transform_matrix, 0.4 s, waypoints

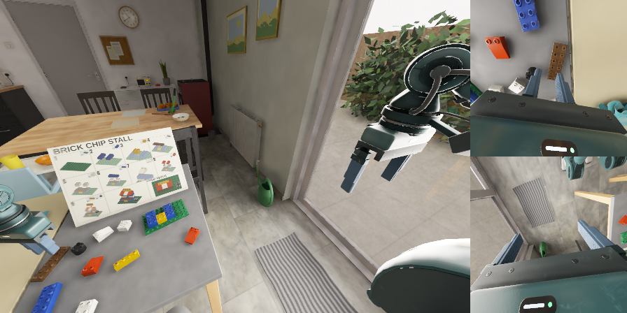R 274 -382 315, 0 0 -100, 0 100 0, 110. L 505 424 70, -1 -1 -100, 32 95 -1, 29. Base. Camera 114 -27 541, 80 -25 -54, -30 -95 0
right matrix: -1.000 0.000 0.000 0.274 0.000 1.000 0.001 -0.382 0.000 0.001 -1.000 0.315; gripper: 0.110
left matrix: -0.949 0.315 -0.006 0.505 0.315 0.949 -0.010 0.424 0.002 -0.011 -1.000 0.070; gripper: 0.029
base: 0.000 0.000 0.000

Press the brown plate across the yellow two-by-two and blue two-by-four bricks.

right matrix: -1.000 0.000 -0.001 0.274 0.000 1.000 0.000 -0.382 0.001 0.000 -1.000 0.315
left matrix: -0.967 0.253 -0.004 0.502 0.253 0.967 -0.002 0.442 0.004 -0.003 -1.000 0.049
